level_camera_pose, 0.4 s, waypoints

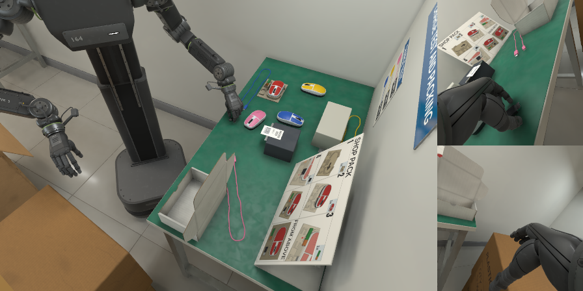R -473 738 518, 32 92 -21, 32 -32 -89, 81, tips 13 -10 103, 18 89 104, 3 90 105, -11 90 102, -24 88 86. L 51 862 849, 2 100 -5, -45 6 89, 18, tips 13 -18 105, 13 -61 106, 5 -37 62, -9 -33 56, -18 -33 50. Base. Camera 1676, -1 78 62, 100 1 0
R382684380532592479532468411081t500500500i500500500m500500500r500500500l500500500 L513715462502600495455506589018t500500500i500500500m500500500r500500500l500500500 B500500500

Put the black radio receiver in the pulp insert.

L513716462503600495455506589008t500493500i500507500m500501499
